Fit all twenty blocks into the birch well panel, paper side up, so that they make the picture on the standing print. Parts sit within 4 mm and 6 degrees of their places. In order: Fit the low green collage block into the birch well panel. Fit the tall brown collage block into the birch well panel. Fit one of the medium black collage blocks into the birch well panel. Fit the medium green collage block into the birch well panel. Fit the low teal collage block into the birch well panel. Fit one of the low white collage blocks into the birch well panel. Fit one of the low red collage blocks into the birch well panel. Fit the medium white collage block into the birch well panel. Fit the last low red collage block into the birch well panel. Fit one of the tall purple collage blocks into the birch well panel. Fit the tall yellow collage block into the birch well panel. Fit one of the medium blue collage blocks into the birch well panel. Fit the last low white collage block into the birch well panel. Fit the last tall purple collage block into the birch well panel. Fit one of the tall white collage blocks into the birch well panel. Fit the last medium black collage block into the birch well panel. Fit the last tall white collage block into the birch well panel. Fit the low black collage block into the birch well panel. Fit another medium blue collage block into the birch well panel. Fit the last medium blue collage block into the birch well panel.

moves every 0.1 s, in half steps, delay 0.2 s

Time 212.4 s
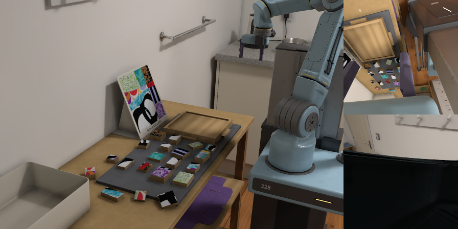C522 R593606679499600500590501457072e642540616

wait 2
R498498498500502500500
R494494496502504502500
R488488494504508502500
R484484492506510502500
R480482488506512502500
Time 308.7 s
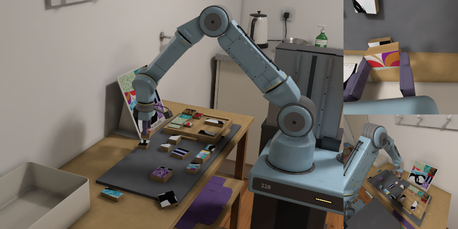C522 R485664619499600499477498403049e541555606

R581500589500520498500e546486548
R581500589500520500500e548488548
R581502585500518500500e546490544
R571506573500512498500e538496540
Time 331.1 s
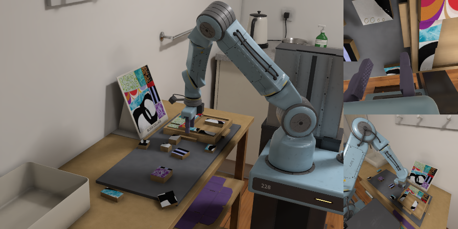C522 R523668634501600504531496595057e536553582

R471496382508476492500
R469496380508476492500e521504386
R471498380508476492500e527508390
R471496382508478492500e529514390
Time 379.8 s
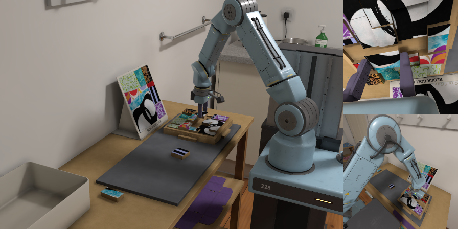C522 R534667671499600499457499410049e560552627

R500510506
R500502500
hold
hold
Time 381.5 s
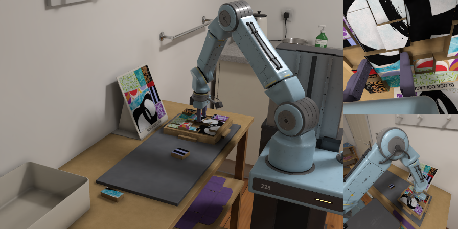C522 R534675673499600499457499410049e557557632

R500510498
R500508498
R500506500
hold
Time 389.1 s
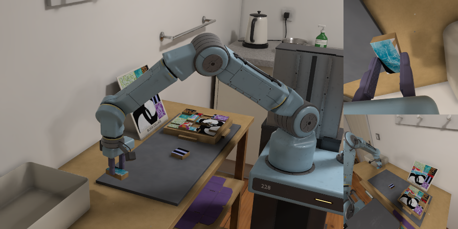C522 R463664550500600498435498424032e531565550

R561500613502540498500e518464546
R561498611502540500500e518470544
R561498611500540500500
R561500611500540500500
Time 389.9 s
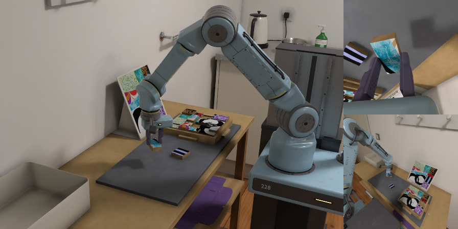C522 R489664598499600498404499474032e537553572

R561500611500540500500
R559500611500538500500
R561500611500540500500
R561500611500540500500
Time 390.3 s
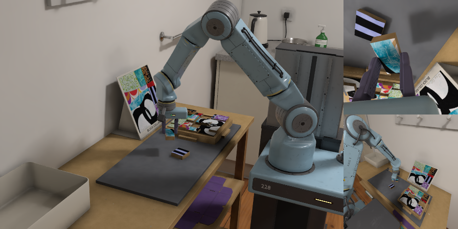C522 R502664622499600498400499503032e539551585

R563500611502538498500
R561500609502534498500
R561502603500528500500
R553508590500518500500
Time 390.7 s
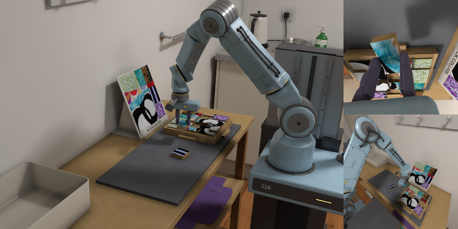C522 R515664647499600499405500532032e540553598

R543512572500510500500
R526518546
R514520524
R504512508
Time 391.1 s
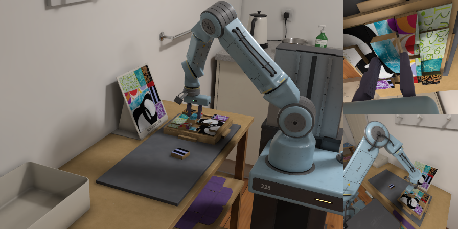C522 R525666665499600499410500543032e540557610

R502504502
hold
hold
hold
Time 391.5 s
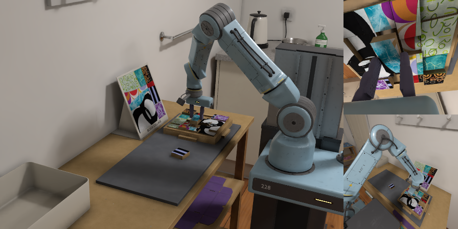C522 R526668667499600499410499543032e540558612

R498504500500502500500
R500508500
R500508500
R500508500
R500508500
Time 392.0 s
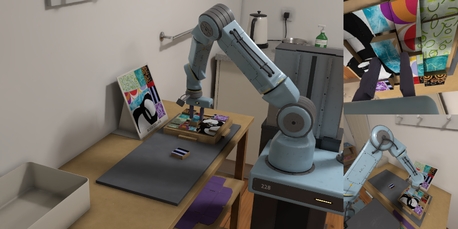C522 R526669667499600499410500544032e540559612

R500510500
R500510500
R500510500
R500508500
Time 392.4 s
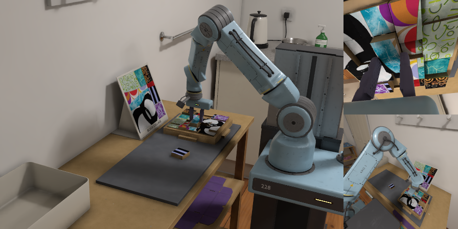C522 R526672667499600499410499544032e539560613

R500508500
R500508500
R500510500
R500510500
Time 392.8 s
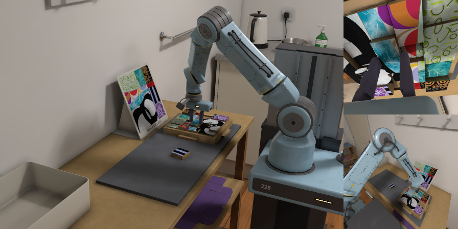C522 R526673667499600499410499544032e538561614

R500508500
R502506500
R502504500
hold
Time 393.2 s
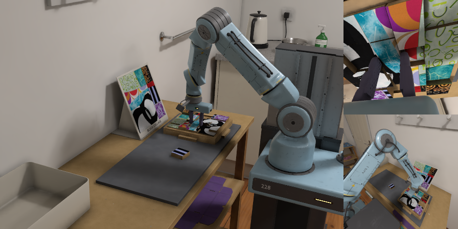C522 R526675667499600499410499544032e538562615

R500502500
hold
hold
R500502500500500500510
R500502500500500500506
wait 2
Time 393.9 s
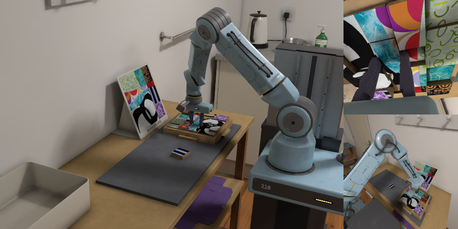C522 R526676667499600499410499544038e538562615

hold
R498496502
R498486502
R498470502
R494464484500490500500
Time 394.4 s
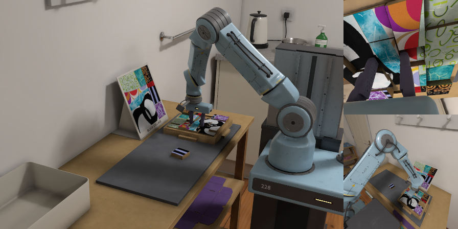C522 R526674667499600499410500544038e538562615

R486466454500476500500
R479476424500456500519
R473488406500436500500
R469496394500424500500
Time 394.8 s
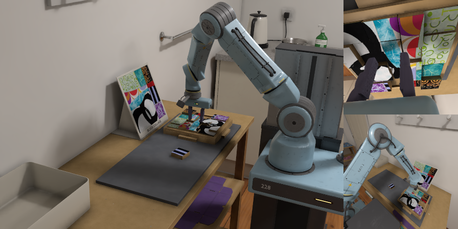C522 R524667658499600499404499527040e541555607

R467500390500422500500
R467500390500420500500
R467500392500420500500
R467502390500420500500
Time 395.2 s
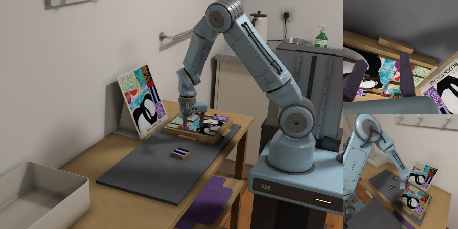C522 R517667634499600499405499469057e545549597

R469504392500424498500
R473514406500440498500
R477528426500464500500
R484538452498484500500
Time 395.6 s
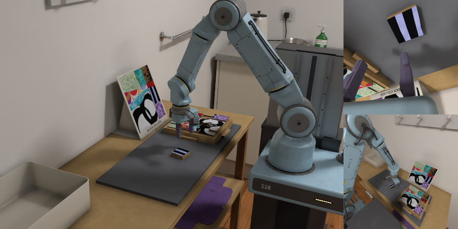C522 R511668611500600499435500424057e545547587

R492536478498494500500
R498522494
R500510498
hold
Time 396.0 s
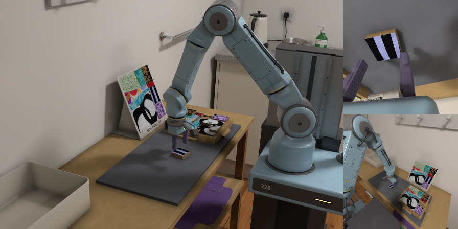C522 R509675605500600499442499419057e540551586

hold
hold
R500510500
R500522500
R500524502
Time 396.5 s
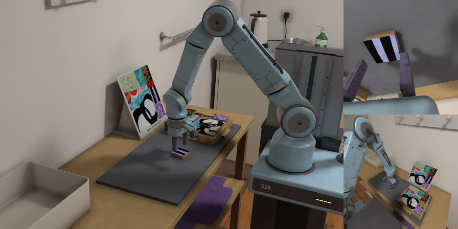C522 R509675605500600499442499419057e539551587

R500516502
R500508500500500502500
R500504498500500502488
R502502500
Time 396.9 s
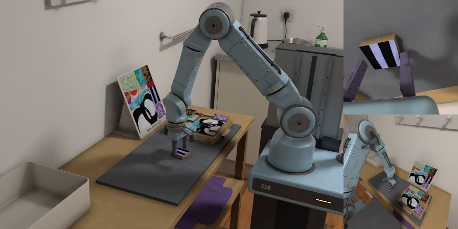C522 R509680605500600498441499419057e537554589

hold
R500500500
hold
hold
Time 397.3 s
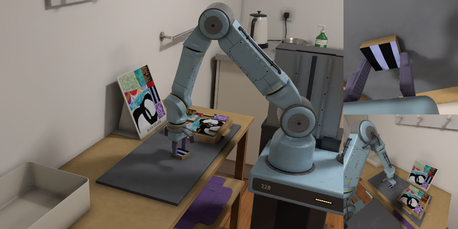C522 R509680605499600498441498419050e537554589

hold
R500500500500500500490
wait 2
R500498500
R500482500
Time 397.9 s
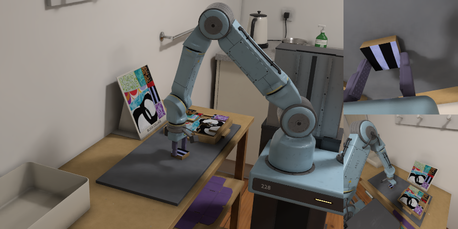C522 R509680605499600498441498419049e537554589

R502464502
R504440510
R510428524500498500500
R525442564500494500500
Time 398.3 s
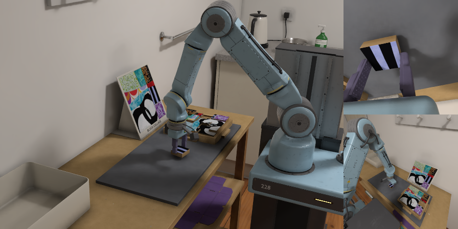C522 R509676605499600498441498419049e540551588

R541468600500492498500
R547486618500492498500
R547494618500492500500
R549500620502492500500
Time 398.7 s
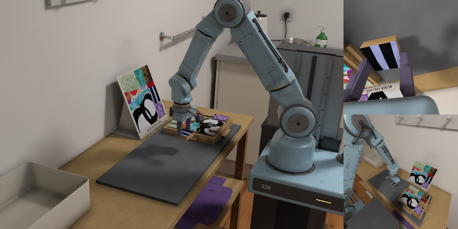C522 R514664618500600499445499417049e549544592

R551502624502492500500e527510582
R549500620500492500500
R549500622500492500500
R547500620500492500500
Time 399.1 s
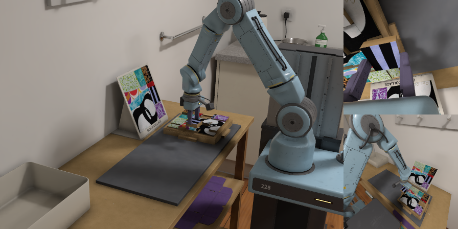C522 R526664648499600499451499413049e556546614

R547500616502492500500
R543506602
R535512580500498500500
R524518552
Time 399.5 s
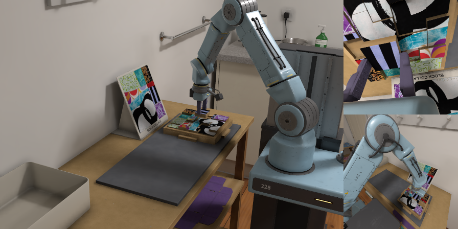C522 R536664674499600499456499410049e562552629

R512520528
R504514510
hold
hold
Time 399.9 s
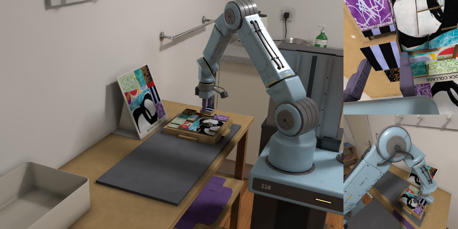C522 R540667684499600499456498410049e563555635

hold
hold
R500502500
R500506500
R500510498
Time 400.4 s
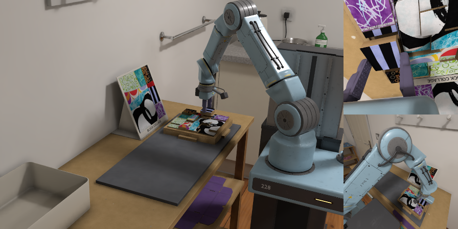C522 R540668684499600499456498410049e563556635

R500510498
R500510500
R500508500
R500508500
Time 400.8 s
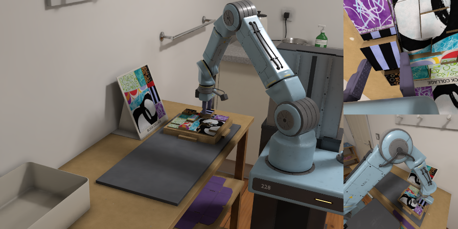C522 R540670684499600499456498410049e562557636

R500508500
R500510500
R500508500
R500508500
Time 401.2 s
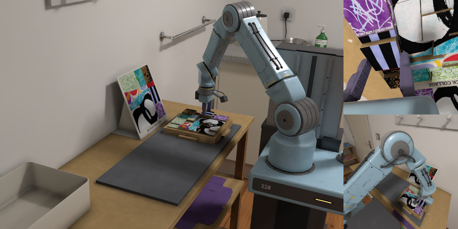C522 R540672684499600499456498410049e561558637

R500510500
R500510500
R502508500
R502506500
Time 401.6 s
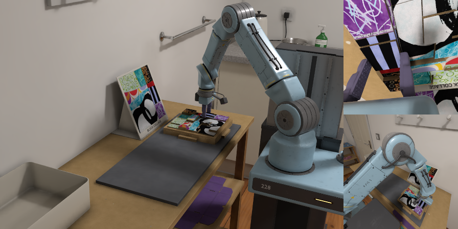C522 R540674684499600499456498410049e561559638

R500504500
hold
R500500500500498500500
hold
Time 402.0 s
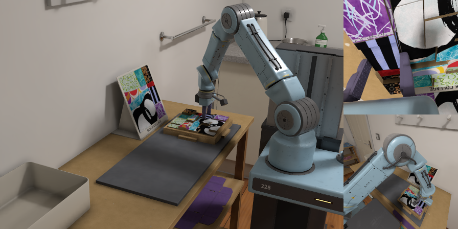C522 R540675684499600499456498410049e561559638

hold
R500502500500500500510
R500502500500500500506
hold
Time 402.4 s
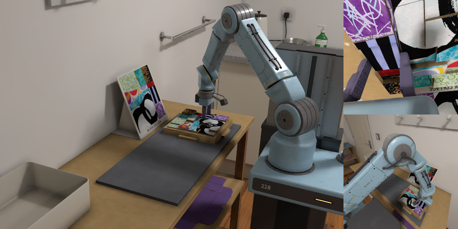C522 R540675684499600499457498410050e561559639

hold
R498498498
R498496498
R500488498
R500478500
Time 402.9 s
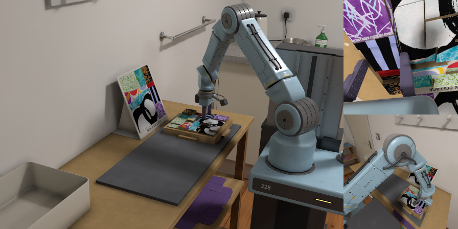C522 R540675684499600499457498410055e561559638

R506462498
R516446494
R532432490
R548420484
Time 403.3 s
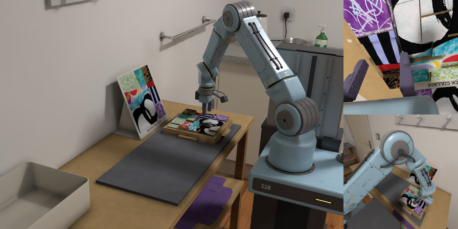C522 R541669683499600499457498410055e564554634

R560418479498502500517
R564420477
R560430481
R552444482
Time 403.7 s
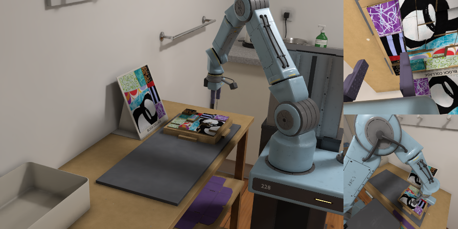C522 R552652680499600499456498410063e575542624

R538460486
R526474492
R514488496
hold
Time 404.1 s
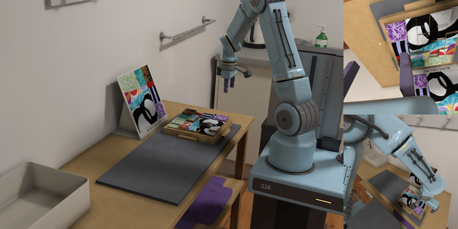C522 R562640676499600499457498410072e582537617

hold
hold
hold
hold
hold
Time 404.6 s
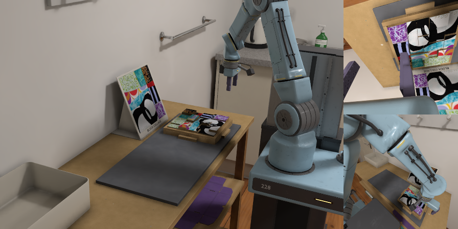C522 R563640676499600498457498410072e583536617

hold
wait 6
R500498500
hold
R500500500
